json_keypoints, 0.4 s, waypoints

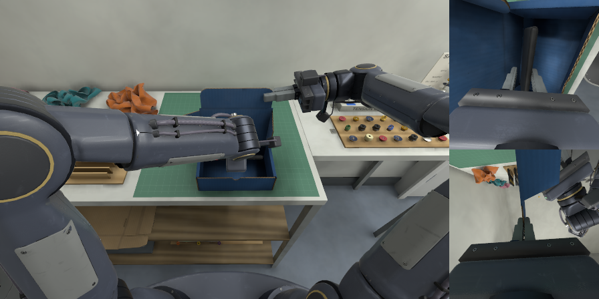R 508 -112 1058, 0 99 -17, -100 0 0, 2. L 451 -29 894, 52 0 -85, -85 -1 -52, 30. Base. Head 0 49. Camera 50 -1 1379, 66 0 -75, 0 -100 0
{"right": {"points": [507.8, -230.1, 1078.2, 518.9, -111.8, 1058.1, 497.1, -111.7, 1058.2]}, "left": {"points": [388.1, -28.9, 996.8, 429.1, -29.0, 881.2, 472.1, -28.5, 907.5]}, "base": [0.0, 0.0, 0.000], "head": [-0.002, 0.854]}

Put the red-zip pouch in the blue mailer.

{"right": {"points": [508.0, -230.5, 1078.4, 518.4, -112.4, 1057.3, 498.0, -112.4, 1057.4]}, "left": {"points": [390.0, -29.7, 981.3, 399.8, -29.7, 859.1, 448.1, -29.2, 873.3]}, "base": [0.2, 0.1, 0.000]}
